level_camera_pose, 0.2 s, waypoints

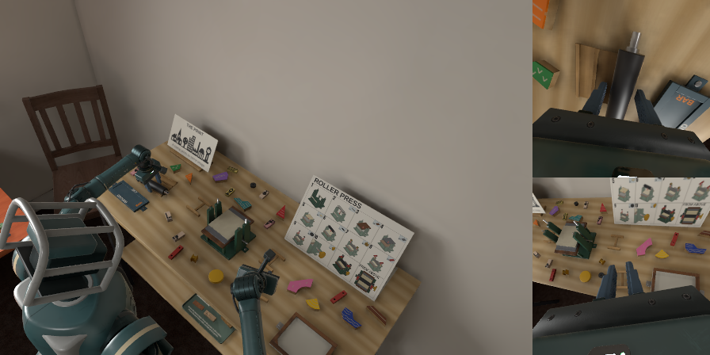R 46 1027 646, 23 71 66, 94 1 -34, 18. L -440 1269 1237, 8 99 12, -53 14 -84, 50. Base. Camera 1298, 3 69 72, 100 -5 0
R512757412523571566594501466018 L390817559508599512447514416050 B500500500

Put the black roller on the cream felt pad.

R511757411 L390818559
